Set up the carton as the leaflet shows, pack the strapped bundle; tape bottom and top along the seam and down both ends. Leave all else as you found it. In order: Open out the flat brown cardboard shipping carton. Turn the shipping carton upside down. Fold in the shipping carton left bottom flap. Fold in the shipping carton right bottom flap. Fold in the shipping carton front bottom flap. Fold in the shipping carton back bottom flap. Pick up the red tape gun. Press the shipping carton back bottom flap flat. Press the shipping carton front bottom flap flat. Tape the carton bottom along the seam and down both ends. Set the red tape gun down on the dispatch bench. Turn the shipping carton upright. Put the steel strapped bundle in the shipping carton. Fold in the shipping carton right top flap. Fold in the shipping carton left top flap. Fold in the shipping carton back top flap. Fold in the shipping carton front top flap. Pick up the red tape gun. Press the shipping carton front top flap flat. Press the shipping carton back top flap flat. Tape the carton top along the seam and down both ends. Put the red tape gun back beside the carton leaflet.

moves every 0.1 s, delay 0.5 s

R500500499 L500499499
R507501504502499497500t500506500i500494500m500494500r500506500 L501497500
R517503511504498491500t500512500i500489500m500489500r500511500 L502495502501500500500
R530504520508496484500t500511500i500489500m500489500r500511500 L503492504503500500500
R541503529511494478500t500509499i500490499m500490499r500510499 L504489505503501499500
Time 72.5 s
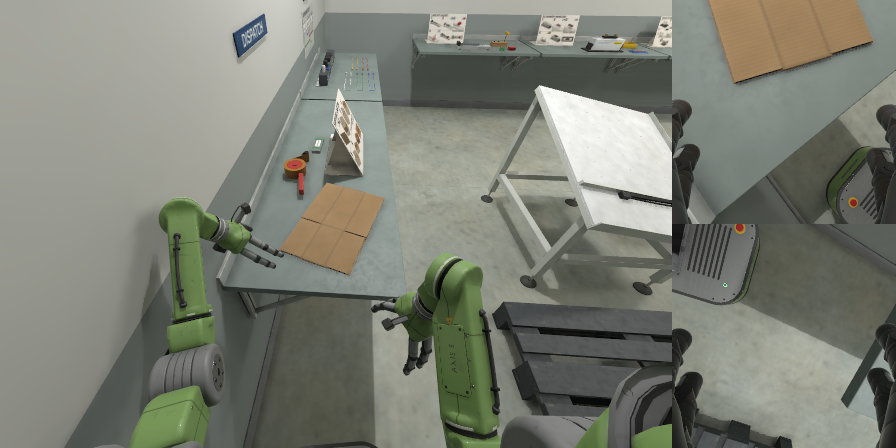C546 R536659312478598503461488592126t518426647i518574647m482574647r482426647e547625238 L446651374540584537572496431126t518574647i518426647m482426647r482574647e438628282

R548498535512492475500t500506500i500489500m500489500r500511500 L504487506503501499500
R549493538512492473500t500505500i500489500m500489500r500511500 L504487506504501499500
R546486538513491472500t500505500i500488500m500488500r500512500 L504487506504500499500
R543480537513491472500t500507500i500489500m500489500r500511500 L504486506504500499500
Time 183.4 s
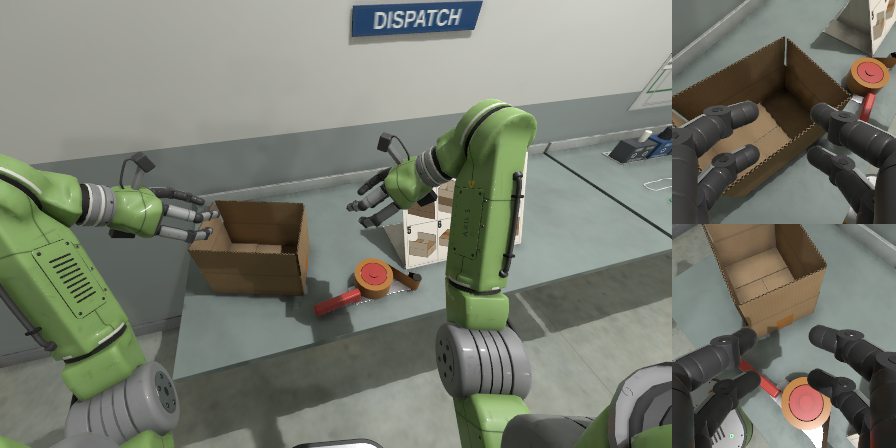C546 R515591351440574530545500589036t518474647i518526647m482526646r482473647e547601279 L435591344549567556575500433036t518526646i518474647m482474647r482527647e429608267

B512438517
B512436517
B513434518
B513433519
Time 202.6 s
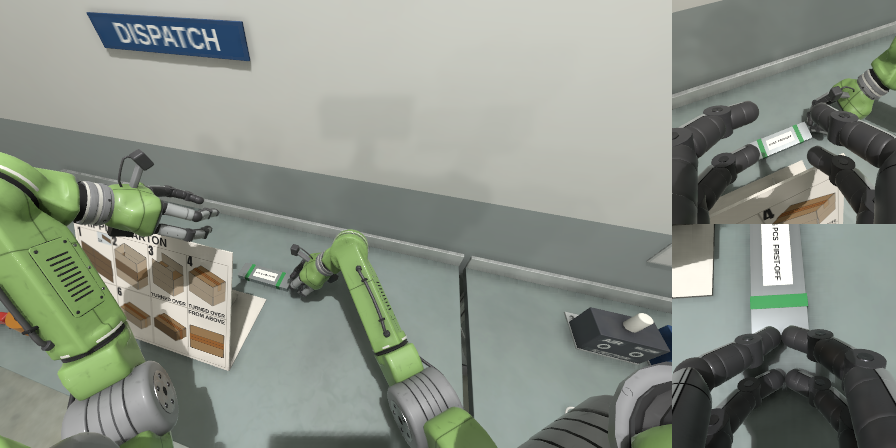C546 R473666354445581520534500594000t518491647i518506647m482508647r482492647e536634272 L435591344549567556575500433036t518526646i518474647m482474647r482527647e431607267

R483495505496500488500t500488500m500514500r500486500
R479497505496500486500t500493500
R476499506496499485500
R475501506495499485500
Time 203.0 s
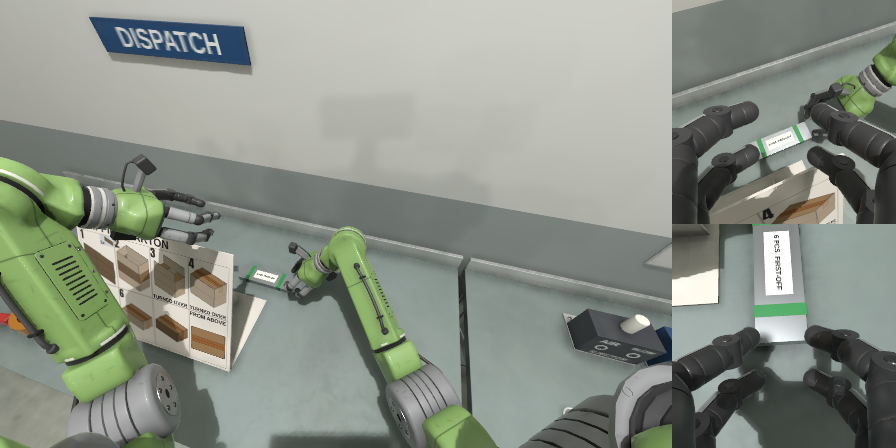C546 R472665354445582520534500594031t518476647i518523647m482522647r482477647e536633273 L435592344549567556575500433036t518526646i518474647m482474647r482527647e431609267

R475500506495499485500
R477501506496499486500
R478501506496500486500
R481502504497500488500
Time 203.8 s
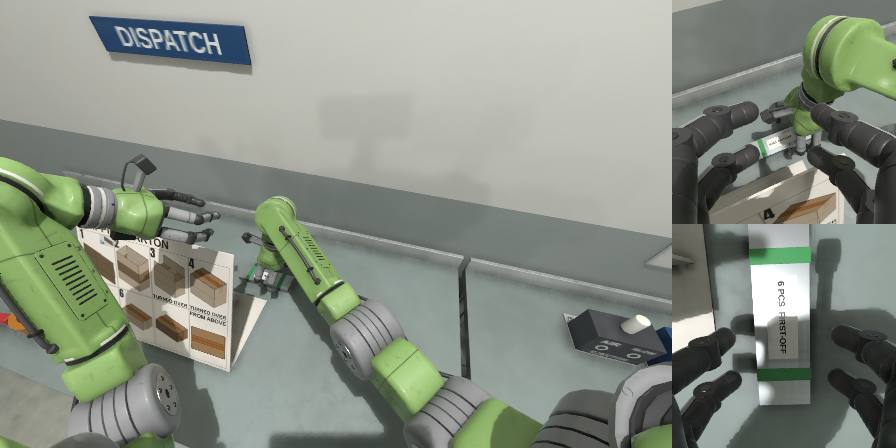C546 R455664359483598505531500595067t518458647i518541647m482542647r482458647e513613293 L435592344549567556575500434036t518526646i518474647m482474647r482527647e432609266

R500510499
R502507499
hold
hold
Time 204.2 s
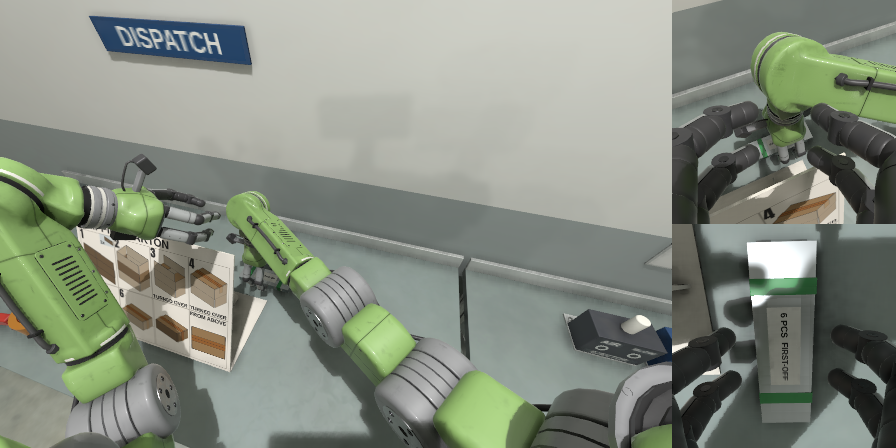C546 R449666361496600500530501595067t518458647i518541647m482542647r482458647e502600300 L435592344549567556575500434036t518526646i518474647m482474647r482527647e432609266

hold
R501503499t500505500i500495500m500495500r500505500
R501506499
Rt500505500i500495500m500495500r500505500
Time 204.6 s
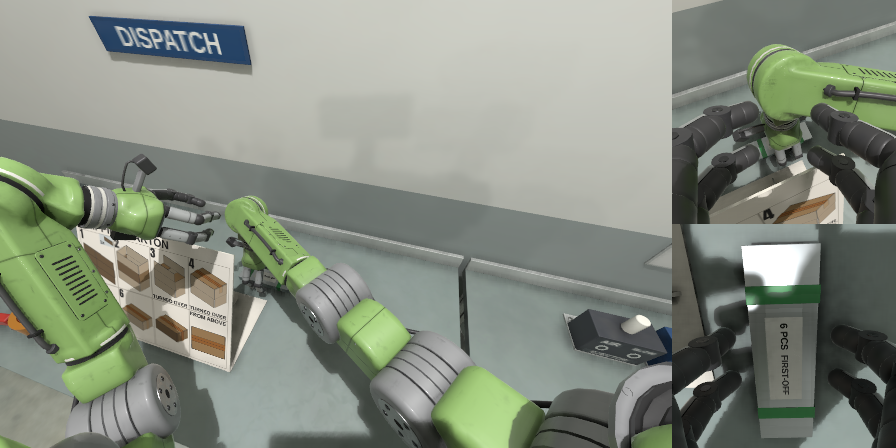C546 R448669361497600501531500595067t518458647i518541647m482542647r482458647e500599301 L435592344549567556575500433036t518526646i518474647m482474647r482527647e432609266

Rt500505500i500495500m500495500r500505500
Rt500505500i500495500m500495500r500505500
Rt500505500i500495500m500495500r500505500
Rt500505500i500495500m500495500r500505500
Rt500505500i500495500m500495500r500505500
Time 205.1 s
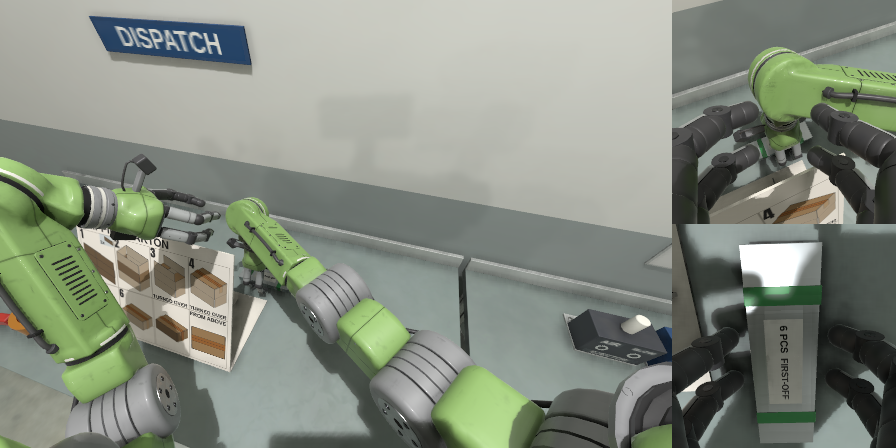C546 R448671361497600501531500595061t518462647i518538647m482539647r482461647e500600302 L435592344549567556575500433036t518526646i518474647m482474647r482527647e432609266

Rt500502500i500494500m500495500r500505500
Ri500499500m500499500r500501500
Rt500511497i500485496m500486496r500514496
Rt500521493i500472490m500472490r500528490
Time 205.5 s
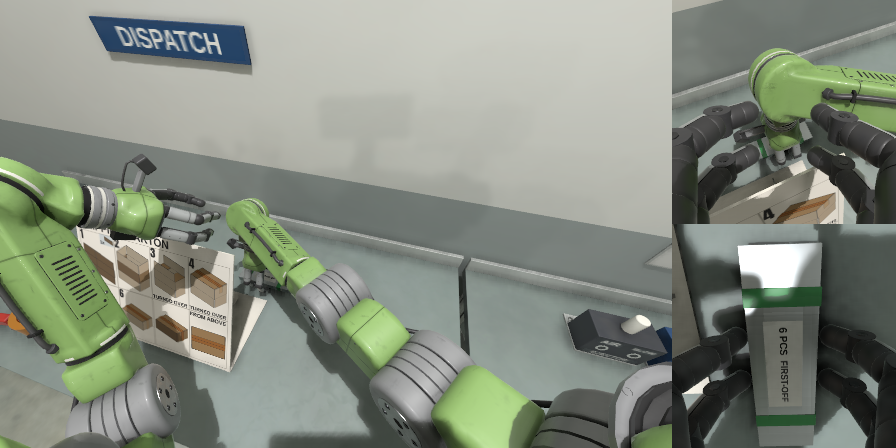C546 R448671361497600501531500595050t518468647i518533647m482533647r482466647e500600302 L435592344549567556575500433036t518526646i518474647m482474647r482527647e432609266

Rt500527489i500463484m500463484r500537484
Rt500526490m500464485r500536485
Ri500464485r500535486
hold
R502498499
R503497499
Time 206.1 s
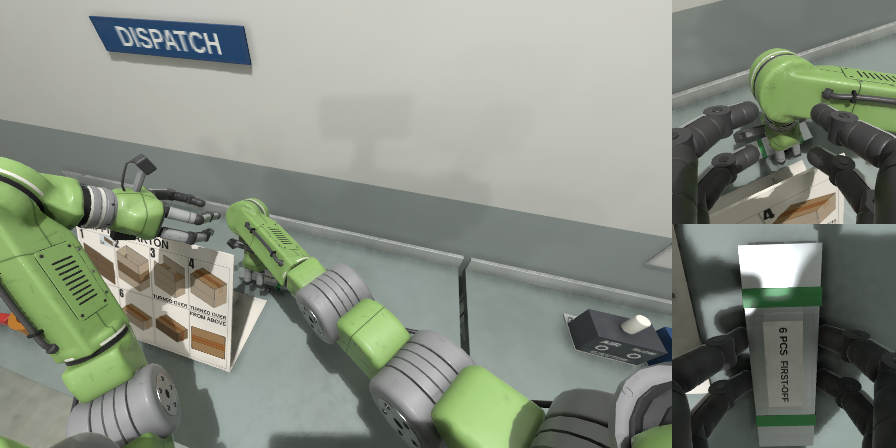C546 R448671361497600501531500595043t518471647i518530647m482530646r482471646e500600302 L435592344549567556575500433036t518526646i518474647m482474647r482527647e432609266

hold
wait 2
R502493499
R502488499501500502500
R503480499502500505500
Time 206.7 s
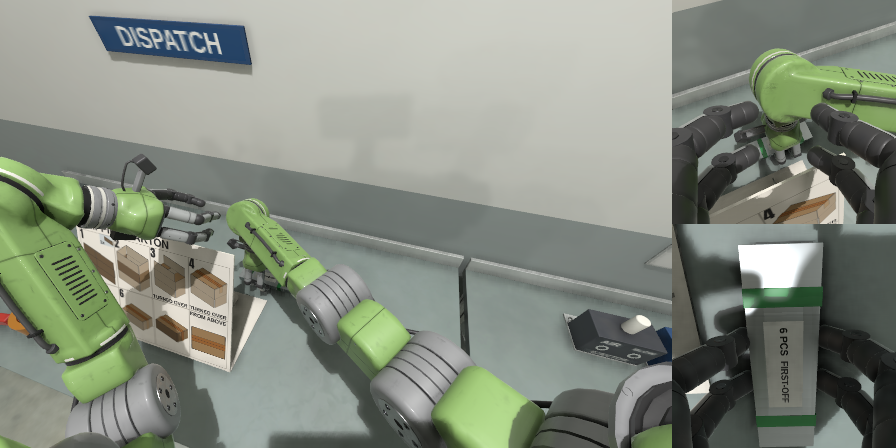C546 R449671361497600501531500595042t518472646i518529646m482529646r482472646e500600301 L435592344549567556575500433036t518526646i518474647m482474647r482527647e432609266

R506473499502501506500
R510468499502501507500
R514458500503500508500e517507493
R520453501503500509500
R524451503503501510500
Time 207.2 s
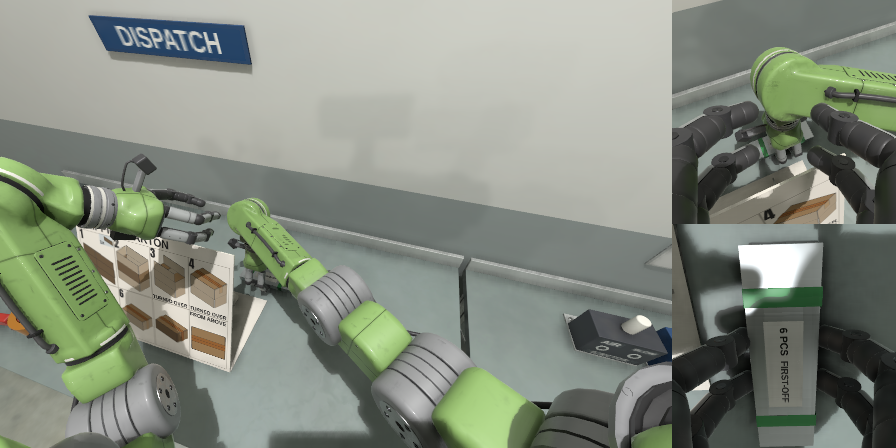C546 R449671361496600501531500595042t518472646i518529646m482529646r482472646e501601300 L436592344549567556575500433036t518526646i518474647m482474647r482527647e432608266

R527453503503501509500
R528453503503501509500
R529455503502501509500
R530455503502500509500
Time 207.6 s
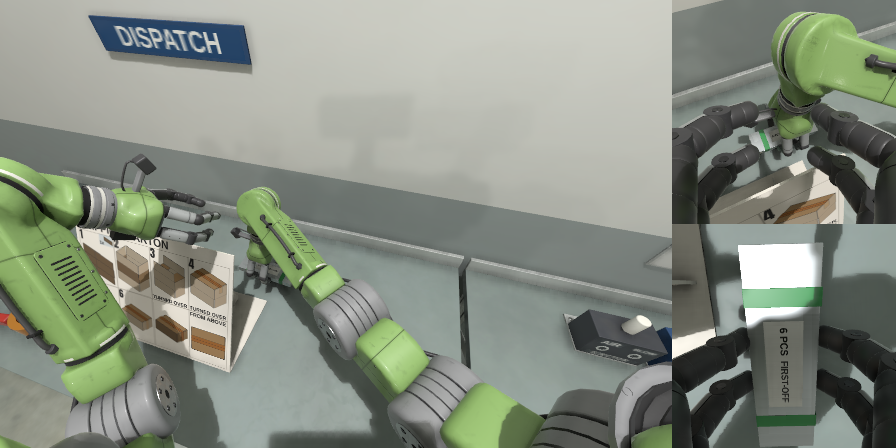C546 R451661361488599504531500595042t518472646i518529646m482529646r482472646e508605296 L436592344549567556575500433036t518526646i518474647m482474647r482527647e432608266

R530455503503500508500
R530455503503501508500
R530455502502501508500e518488503
R530454502502500509500
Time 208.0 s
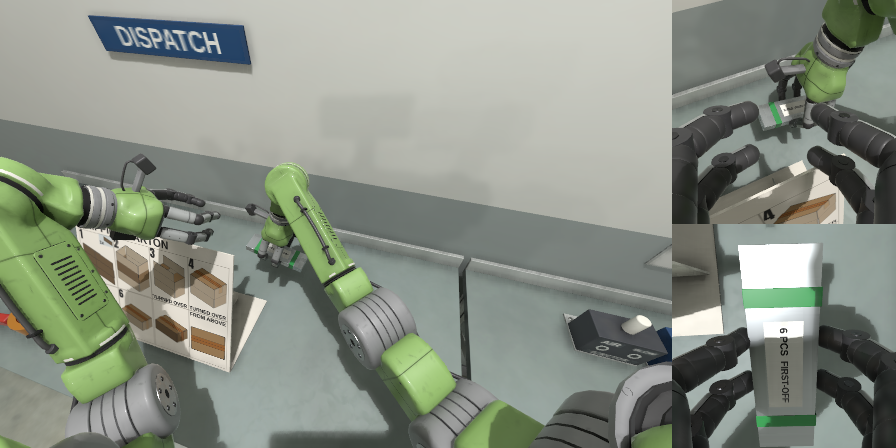C546 R462640363473596510533499595042t518472646i518529646m482529646r482472646e518606293 L435592344549567556575500433036t518526646i518474647m482474647r482527647e432608266

R529454502503500509500
R528453502503501509500
R527452500503501509500
R525452499503500509500
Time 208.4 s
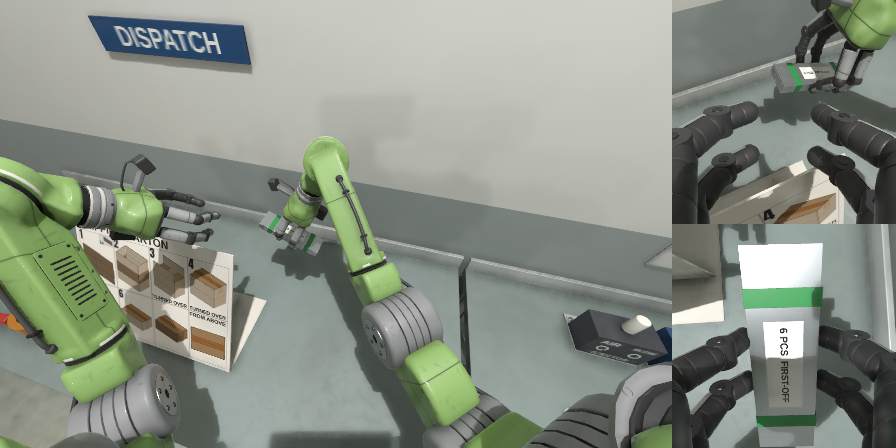C546 R473625364463592514533499594042t518472646i518529646m482529646r482472646e526602292 L435592344549567556575500433036t518526646i518474647m482474647r482527647e431608266

R520457499503500509500
R515462499502501508500
R510470498502501506500e508489505
R506477497502500504500e505495504
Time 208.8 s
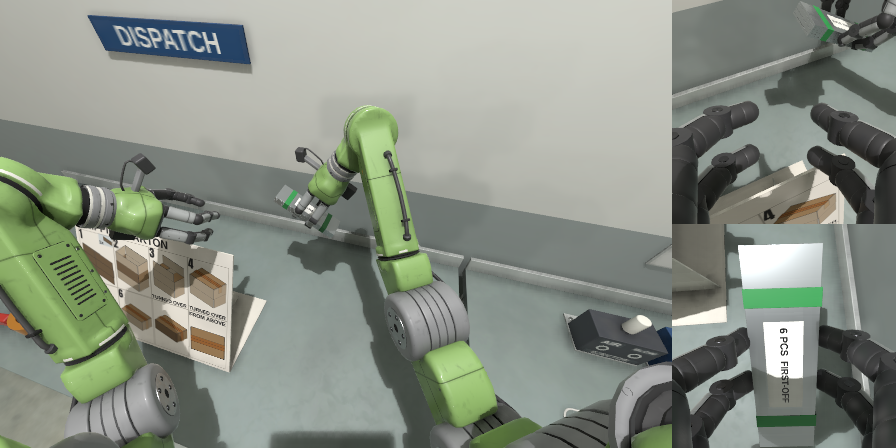C546 R486606366450585519535499594042t518472646i518529646m482529646r482472646e534597293 L435592344549567556575500433036t518526646i518474647m482474647r482527647e431608266

R503488497
R502493498500500501500
hold
hold
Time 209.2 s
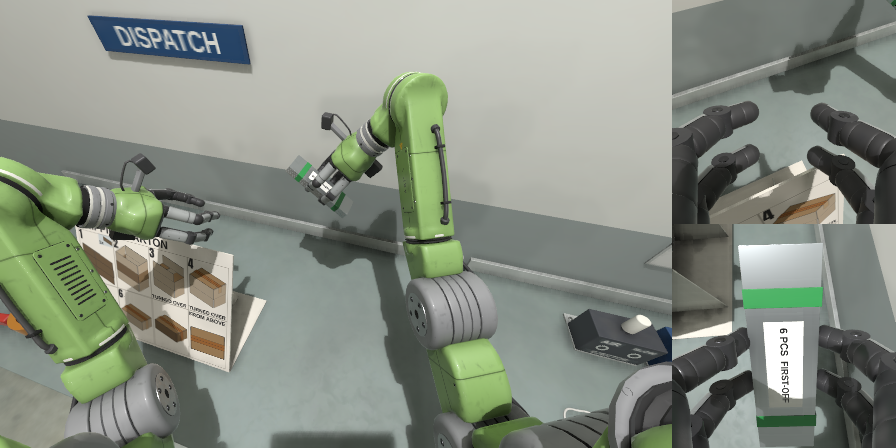C546 R493589366440577522535500594042t518472646i518529646m482529646r482472646e540589293 L435592344549567556575500433036t518526646i518474647m482474647r482527647e431608266

hold
hold
R501497497
R500498497
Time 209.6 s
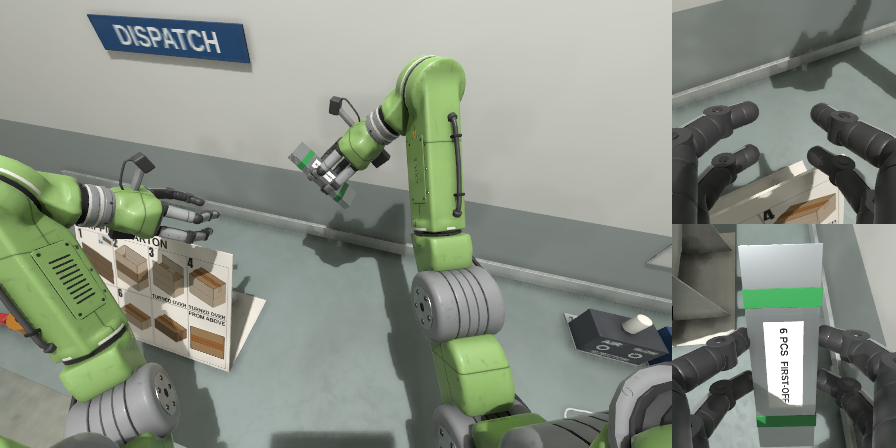C546 R495583366438575523535500594042t518472646i518529646m482529646r482472646e541587294 L435592344549567556575500433036t518526646i518474647m482474647r482527647e431608266

hold
R501497497
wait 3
B500503499
B499506498
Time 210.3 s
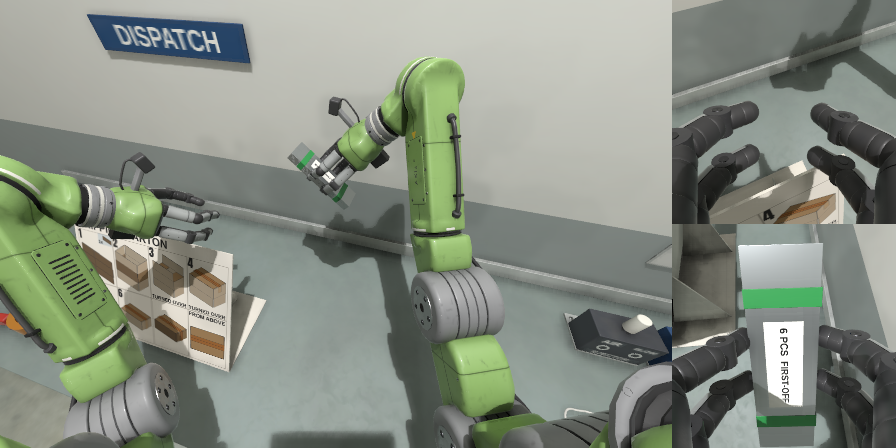C546 R495583366438574523536500593042t518472646i518529646m482529646r482472646e541588294 L435592344549567556575500433036t518526646i518474647m482474647r482527647e431608266

B498510497
B498513497
B498516496
B497519496
B496522495
B496525494
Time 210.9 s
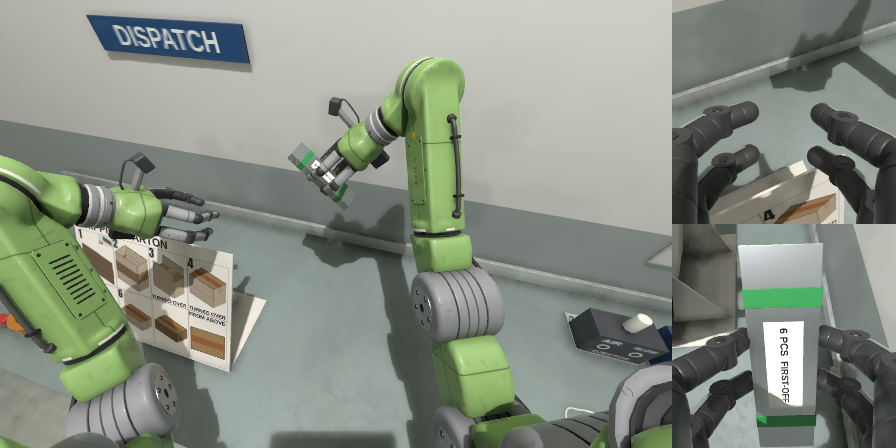C546 R494583366437574523536500593042t518472646i518529646m482529646r482472646e540588293 L435591344549567556575500433036t518526646i518474647m482474647r482527647e430608266

B496528492
B495531492
B494533491
B494536491
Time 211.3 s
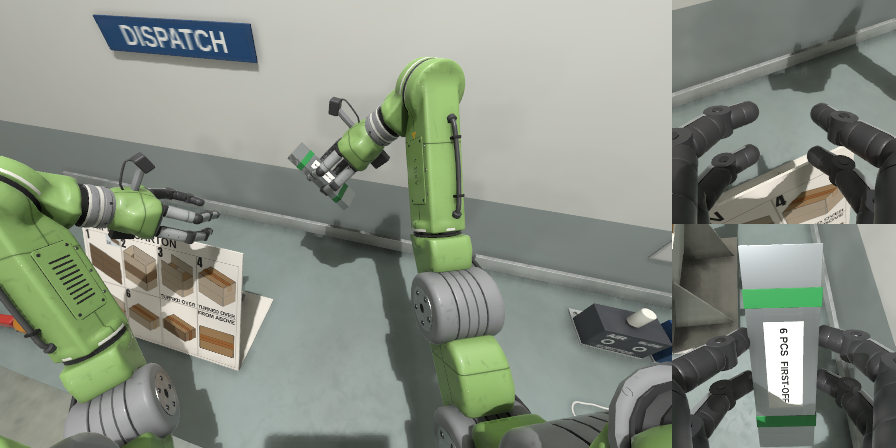C546 R494583366437574523536500593042t518472646i518529646m482529646r482472646e541588293 L435591344549567556575500433036t518526646i518474647m482474647r482527647e431608266

B494539490
B494542489
B493545488
B493548488
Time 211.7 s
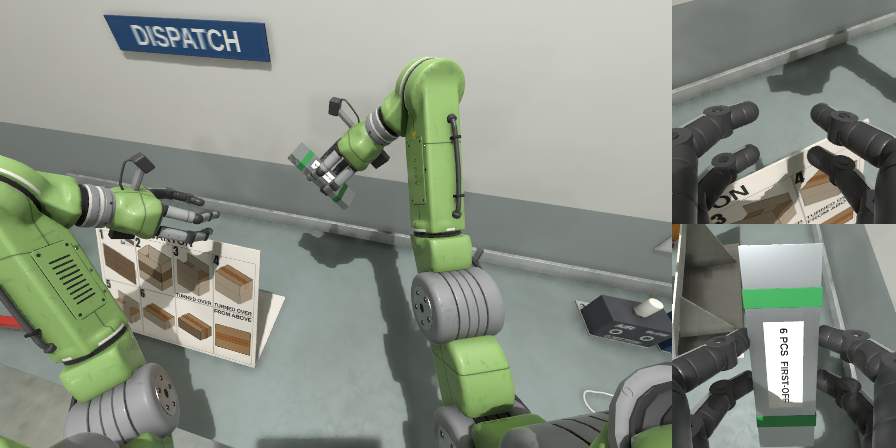C546 R494583366437574523536500593042t518472646i518529646m482529646r482472646e541588293 L435591344549567556575500433036t518526646i518474647m482474647r482527647e431608266

B492550487
B492551487
B492553486
B492556486
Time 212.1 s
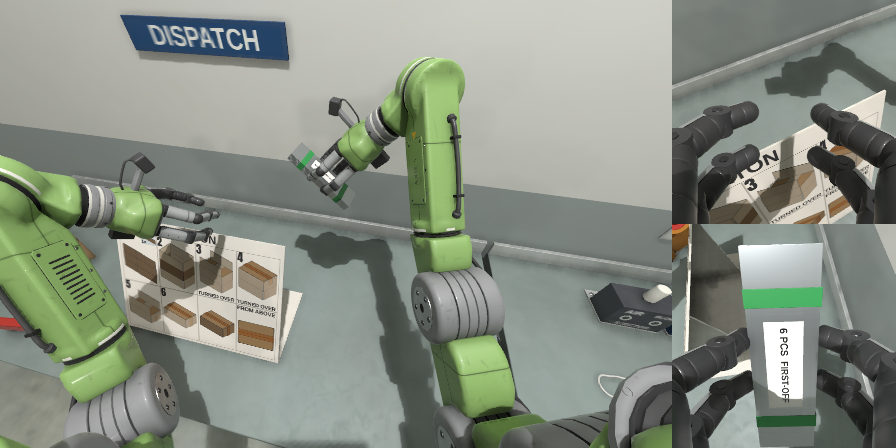C546 R494583366437574523536500593042t518472646i518529646m482529646r482472646e541588294 L435591344549567556575500433036t518526646i518474647m482474647r482527647e431608266

B492558485
B491560485
B491562484
B490563483
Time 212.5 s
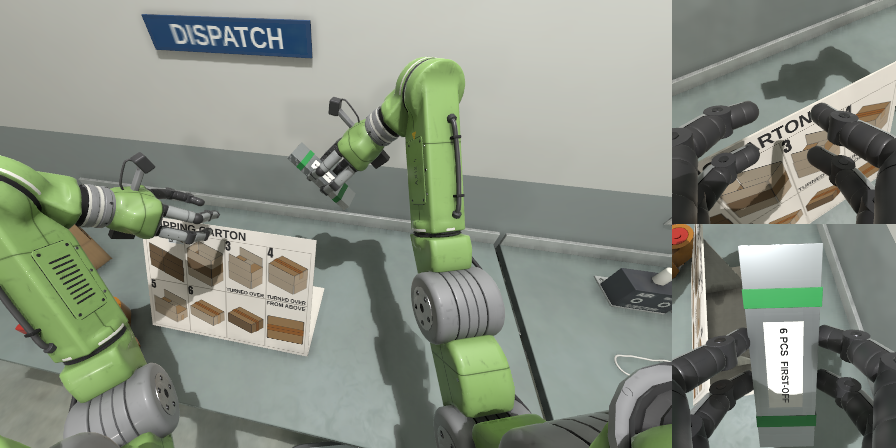C546 R495583366437574523536500593042t518472646i518529646m482529646r482472646e541588293 L435592344549567556575500433036t518526646i518474647m482474647r482527647e431608266

B490564483
B490565484
B491566483
B490568482
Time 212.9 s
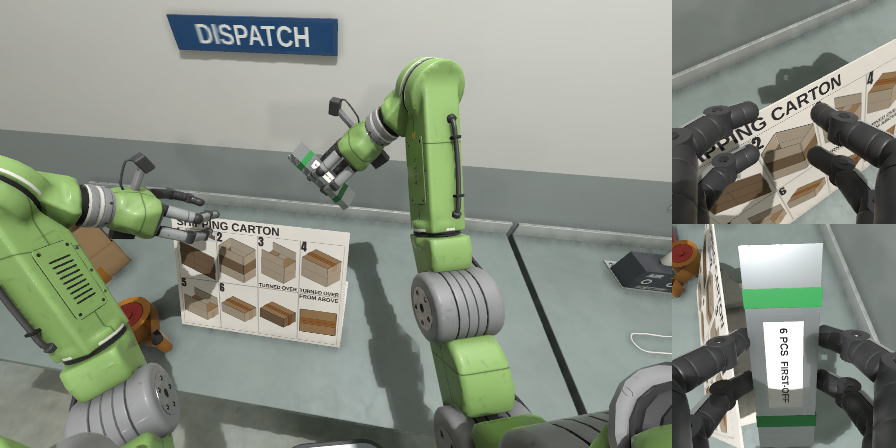C546 R494583366437574523536500593042t518472646i518529646m482529646r482472646e541588293 L435592344549567556575500433036t518526646i518474647m482474647r482527647e431608266

B490568482
B490569482
R501496497 B490570482
B489571482
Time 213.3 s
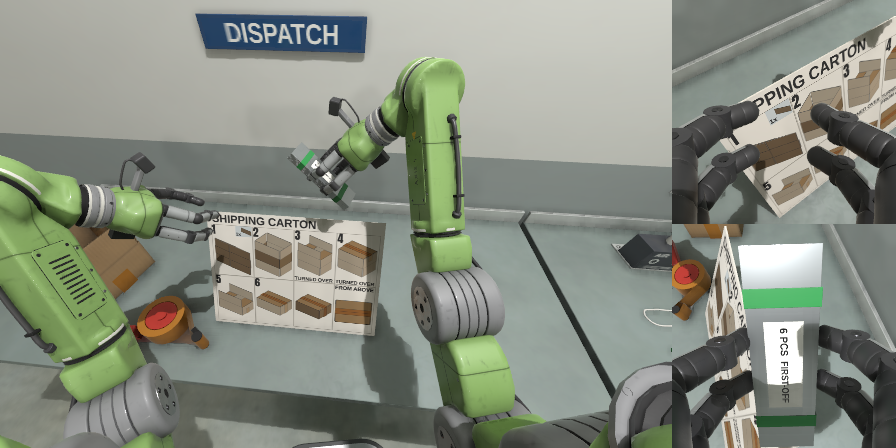C546 R495583366437574524536500593042t518472646i518529646m482529646r482472646e541588294 L435591344549567556575500433036t518526646i518474647m482474647r482527647e431608266

B489570482
B490570482
B490570482
B490570482
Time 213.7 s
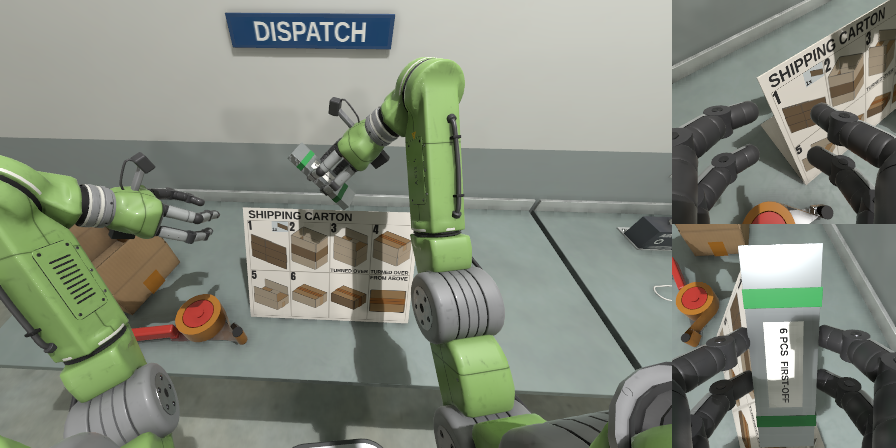C546 R495583366437574523536500593042t518472646i518529646m482529646r482472646e541588294 L435592344549567556575500433036t518526646i518474647m482474647r482527647e431608266

B490570482
B490569482
B490569482
B490567483
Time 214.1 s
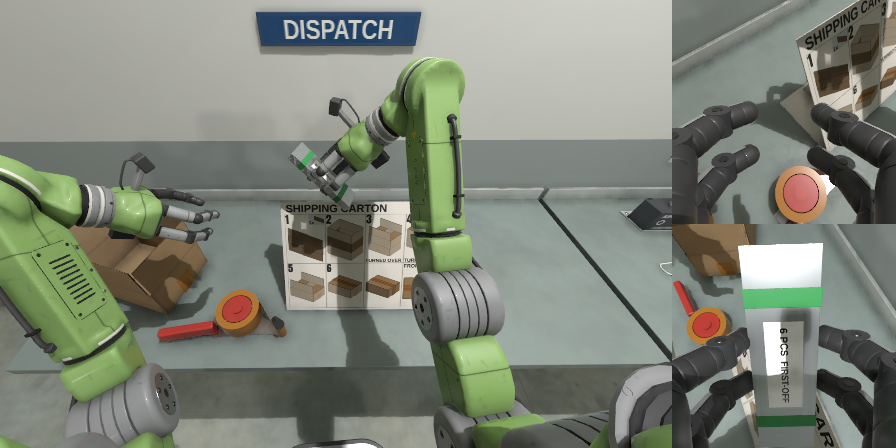C546 R495583366438574524536500593042t518472646i518529646m482529646r482472646e541588294 L435592344549567556575500433036t518526646i518474647m482474647r482527647e431608266

B490566483
B490566483
B490565483
B490563484
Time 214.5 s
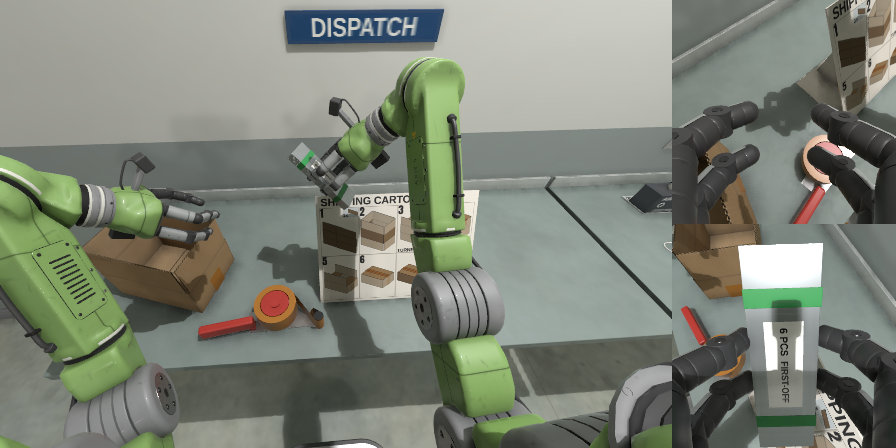C546 R495583366437574523536500593042t518472646i518529646m482529646r482472646e541588294 L435592344549567556575500433036t518526646i518474647m482474647r482527647e431608266

B491561485
B491560485
B491558485
B492556485
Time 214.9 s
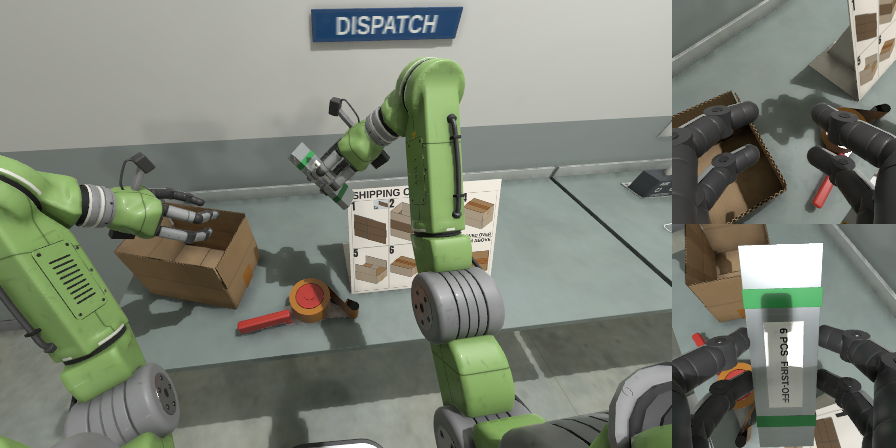C546 R495583366438574524536500593042t518472646i518529646m482529646r482472646e541588294 L435592344549567556575500433036t518526646i518474647m482474647r482527647e431608266

B492554486
B492552486
B492550487
B493548488
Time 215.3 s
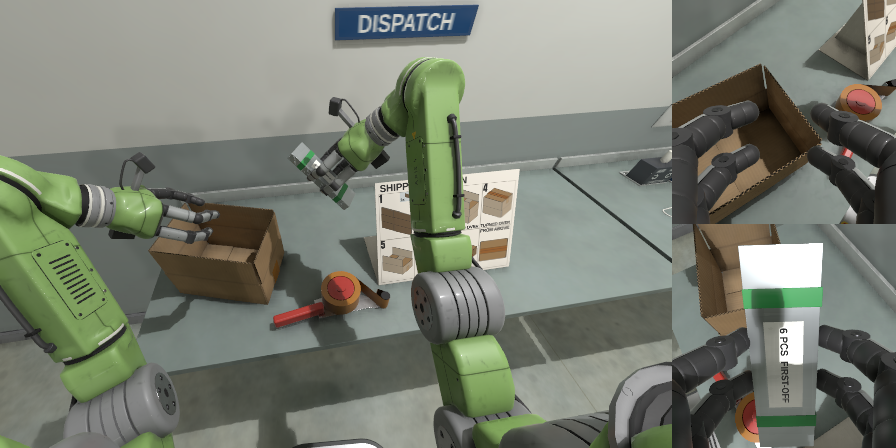C546 R495583366438574524536500593042t518472646i518529646m482529646r482472646e542588294 L435592344549567556575500433036t518526646i518474647m482474647r482527647e431608266

B493545489
B494542489
B494540489
B494538490
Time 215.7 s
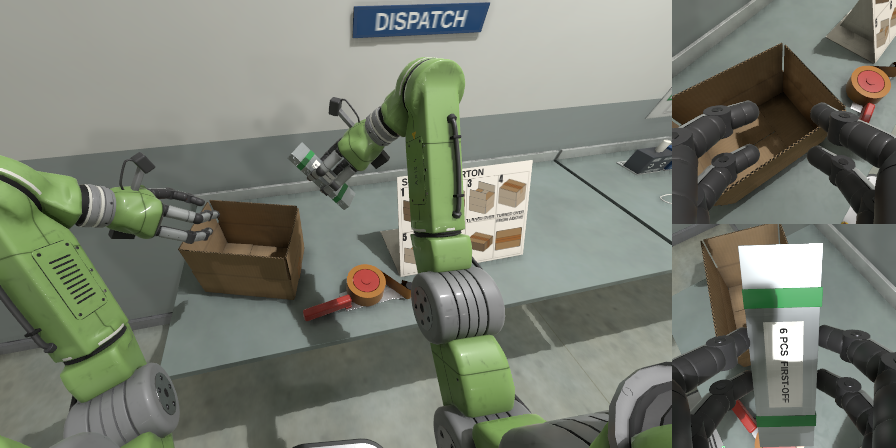C546 R495583366438574523536500593042t518472646i518529646m482529646r482472646e542588293 L435592344549567556575500433036t518526646i518474647m482474647r482527647e431608266

B494534491
B495531492
B496528493
B496526494
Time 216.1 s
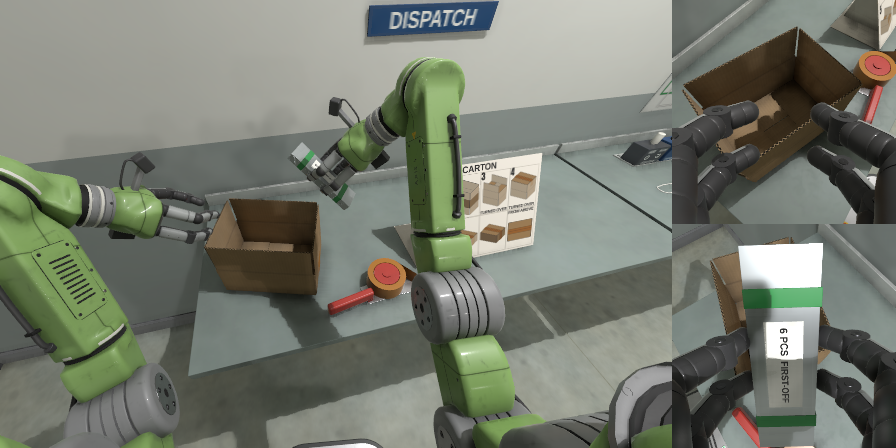C546 R495583366438575524536500593042t518472646i518529646m482529646r482472646e540588293 L435592344549567556575500433036t518526646i518474647m482474647r482527647e430608266

B496523494
B497519495
B498516496
B498513497
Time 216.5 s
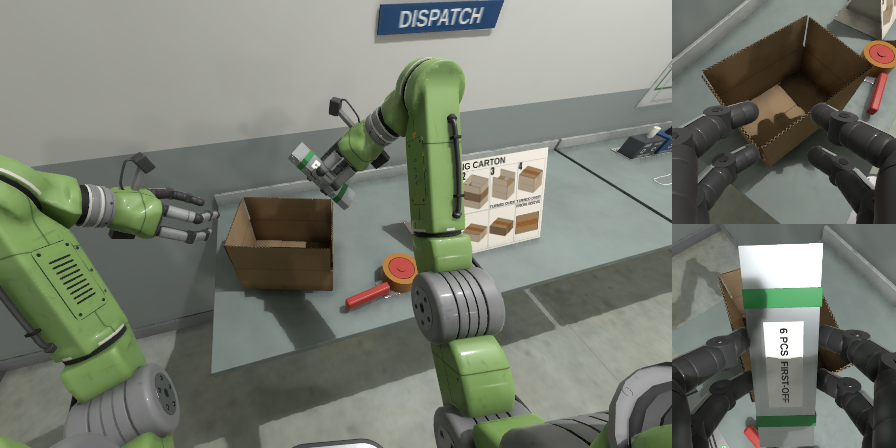C546 R495583366438575524536500593042t518472646i518529646m482529646r482472646e542588294 L435592344549567556575500433036t518526646i518474647m482474647r482527647e432608266

B498510497
B499506498
B500503499
hold
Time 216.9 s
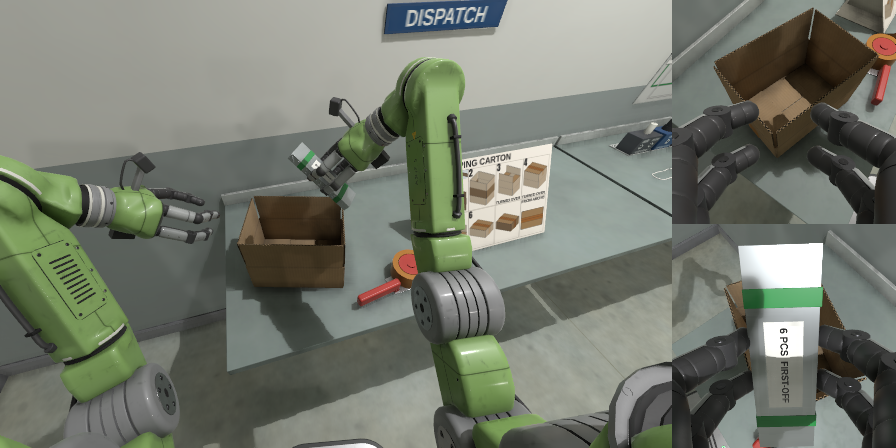C546 R495583366438575523536500593042t518472646i518529646m482529646r482472646e542588294 L435592344549567556575500433036t518526646i518474647m482474647r482527647e432608266

hold
hold
hold
hold
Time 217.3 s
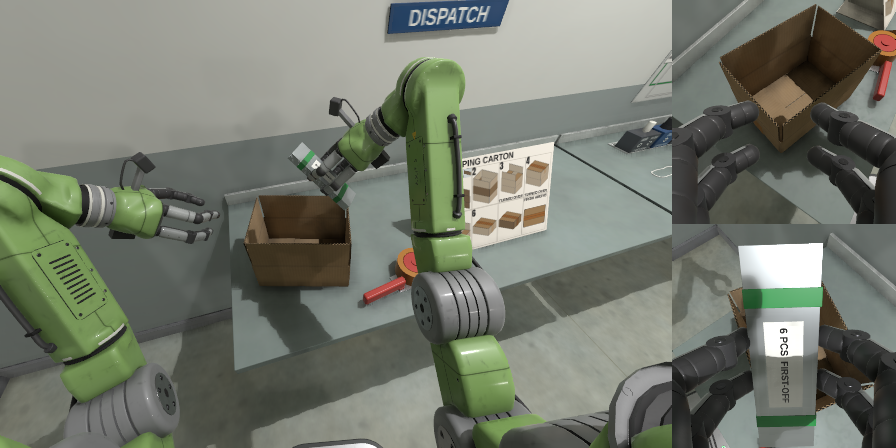C546 R495583366438575524536500593042t518472646i518529646m482529646r482472646e542588294 L435592344549567556575500433036t518526646i518474647m482474647r482527647e432608266

R492511504500495492500 L494504509494497498500t500503500i500496500m500497500r500503500
R483527510500490484500 L489509521488494496500t500509500i500491500m500491500r500509500
R477535515499488481500 L486512527486493494500t500514500i500486500m500486500r500514500e489487526
R477535515499488481500 L485513528486493494500t500517500i500483500m500483500r500517500
